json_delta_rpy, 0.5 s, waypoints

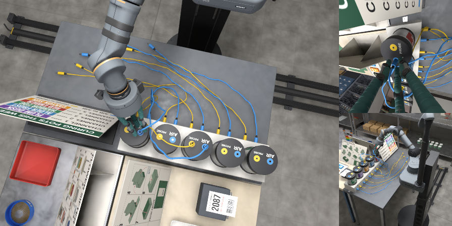R 672 -172 229, 37 26 -89, -75 -49 -45, 25. Base. Camera 769 -69 1058, -20 -1 -98, -19 98 3

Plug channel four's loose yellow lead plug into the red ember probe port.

{"arm": {"position": {"x": -27.3, "y": -19.3, "z": 44.7}, "rotation": {"roll": -0.7, "pitch": 0.9, "yaw": 0.2}, "grip": 0.23}, "base": {"forward": 0.0, "left": -0.1, "turn_left": 0.0}}
